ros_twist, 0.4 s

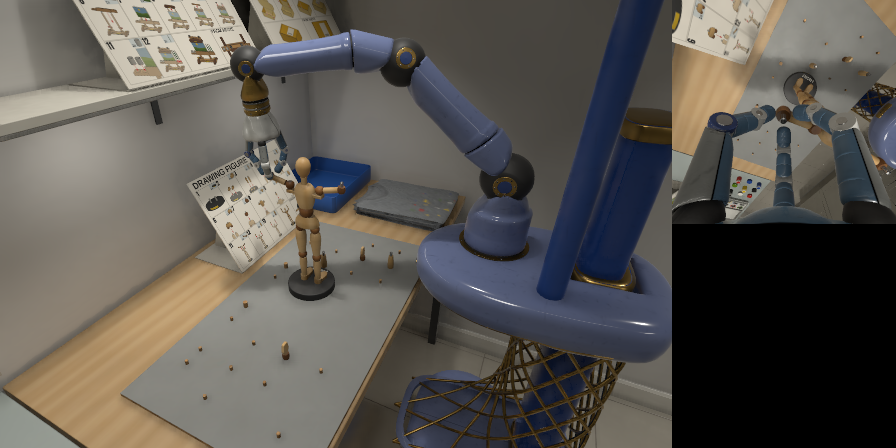R 600 115 1139, -2 -10 -99, -100 4 2, 23, tips 0 -20 146, 18 10 146, -16 9 146. Base. Camera 81 891 1514, 35 -79 -50, -92 -39 -3

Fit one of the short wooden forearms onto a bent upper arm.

twist: {linear: {x: -0.026, y: -0.091, z: 0.081}, angular: {x: 0.02, y: -0.03, z: -0.11}}
gripper: {position: 0.040}
thumb: {thumb_x: 0.000, thumb_y: -0.012, thumb_z: 0.000}
index: {index_x: 0.008, index_y: 0.003, index_z: 0.000}
middle: {middle_x: -0.009, middle_y: 0.005, middle_z: 0.000}
cmd_vel: {linear: {x: 0.000, y: 0.000}, angular: {z: 0.000}}
